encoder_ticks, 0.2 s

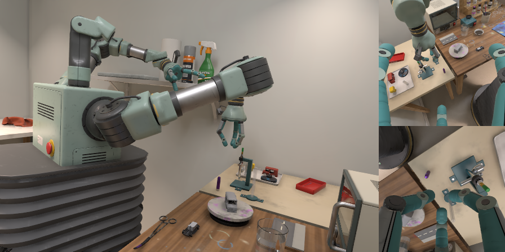R joints 124 41 -116 93 -99 105 -124, 510 -257 186, 1 0 -100, 73 -68 1, 26, tips 0 -21 146, 18 10 146, -19 11 147. L joints 145 25 -132 95 -147 -56 47, 452 -41 393, -5 -87 -49, -95 -11 29, 142, tips 0 82 147, 71 -41 147, -71 -41 147. Torso joints 246. Base. Camera -286 -778 370, 72 68 -14, 69 -71 9
3461,2517,734,3111,924,3242,632,26,0,-21,146,18,10,146,-19,11,147,3703,2331,544,3127,376,1416,2578,142,0,82,147,71,-41,147,-71,-41,147,246,0,0,2048

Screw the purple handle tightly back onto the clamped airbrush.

3426,2572,738,3256,902,3177,618,26,0,-22,147,18,10,146,-19,11,147,3701,2330,544,3125,376,1415,2578,142,0,82,147,71,-41,147,-71,-41,147,246,0,0,2048
